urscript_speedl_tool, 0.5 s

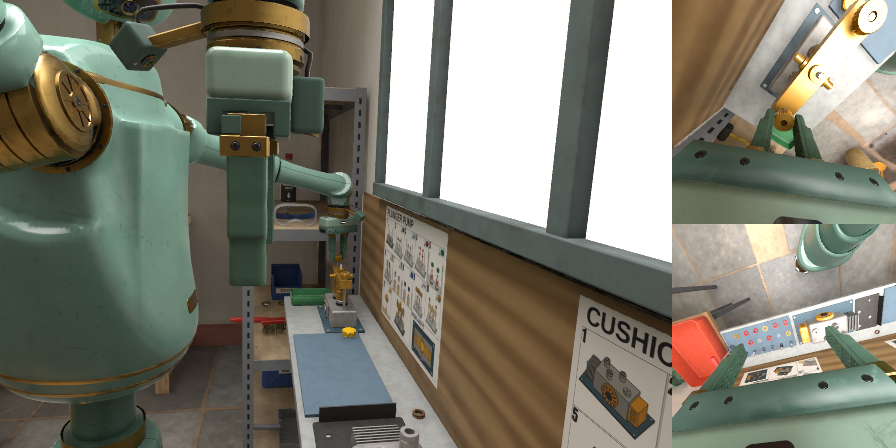R -55 65 309, 0 100 0, -10 0 99, 110. L 15 310 1327, 0 100 1, -83 1 -55, 26. Base. Camera 480, 0 16 99, 100 -3 0

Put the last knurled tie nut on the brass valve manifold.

speedl(in_tool([0.000, 0.000, 0.000, 0.00, 0.00, 0.00]), a=5) # right
rq_move(0) # right
speedl(in_tool([0.000, -0.001, 0.016, 0.00, 0.00, 0.00]), a=5) # left
rq_move(255) # left
set_base([0.000, 0.000, 0.000])
